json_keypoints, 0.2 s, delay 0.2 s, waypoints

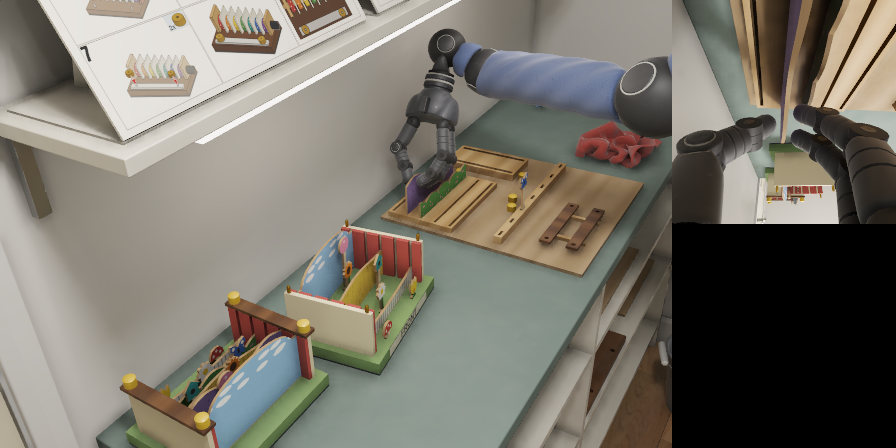R 712 -783 907, 37 42 -83, -71 70 4, 17, tips 0 -20 176, 15 19 178, -15 19 178. Base. Camera 1070 466 1595, -12 -84 -52, -98 19 -7
{"arm": {"points": [667.4, -833.8, 1005.9, 725.2, -796.3, 905.9, 699.3, -770.6, 907.2], "thumb": [0.0, -20.0, 175.9], "index": [15.2, 19.3, 177.8], "middle": [-15.2, 18.8, 177.8]}, "base": [0.0, 0.0, 0.000]}

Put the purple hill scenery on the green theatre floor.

{"arm": {"points": [668.0, -834.2, 1003.7, 722.5, -794.7, 903.2, 701.5, -773.7, 904.4], "thumb": [0.0, -17.0, 175.9], "index": [15.2, 15.3, 177.8], "middle": [-15.2, 14.8, 177.8]}, "base": [-0.1, -0.5, 0.000]}
